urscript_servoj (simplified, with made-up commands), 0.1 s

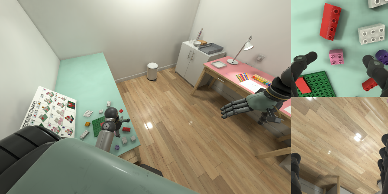R joints -39 134 40 111 -70 27 55, 491 -318 399, 0 0 -100, 0 100 0, 126, tips 0 -75 145, 23 74 147, 0 74 147, -23 74 147. L joints -17 -3 14 121 3 -104 10, 340 318 72, 0 1 -100, -88 -47 0, 75, tips 0 48 145, 23 -103 129, 0 -44 147, -23 -99 132. Torso joints 856. Base. Head 20 49. Camera 127 26 799, 62 22 -75, 34 -94 0
right: servoj([-0.6773, 2.3398, 0.6994, 1.9458, -1.2150, 0.4780, 0.9653])
right: rq_move(0)
right: set_thumb([0.000, -0.075, 0.145])
right: set_index([0.023, 0.074, 0.147])
right: set_middle([0.000, 0.074, 0.147])
right: set_ring([-0.023, 0.074, 0.147])
left: servoj([-0.3049, -0.0574, 0.2519, 2.1204, 0.0543, -1.8094, 0.1770])
left: rq_move(104)
left: set_thumb([0.000, 0.048, 0.145])
left: set_index([0.023, -0.103, 0.129])
left: set_middle([0.000, -0.044, 0.147])
left: set_ring([-0.023, -0.099, 0.132])
set_torso([0.856])
set_base([0.000, 0.000, 0.0000])
set_head([0.3478, 0.8533])

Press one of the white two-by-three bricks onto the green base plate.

left: servoj([-0.3947, -0.0376, 0.1536, 2.1590, 0.0986, -1.7643, 0.3920])
left: set_thumb([0.000, 0.047, 0.145])
left: set_index([0.023, -0.102, 0.129])
left: set_middle([0.000, -0.045, 0.147])
left: set_ring([-0.023, -0.103, 0.129])
set_base([0.000, 0.000, -0.0001])
